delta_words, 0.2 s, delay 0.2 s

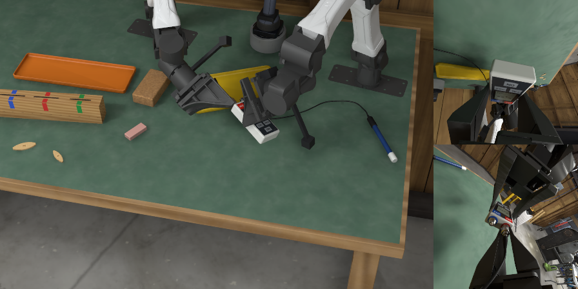R -8 1115 1206, 60 25 -76, -26 -83 -49, 14. L 47 1134 1163, -61 69 39, -71 -27 -65, 55. Camera 1250, -3 72 69, 100 4 0

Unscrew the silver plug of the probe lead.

R tipaway 1 tipright 1 close 10 L close 10
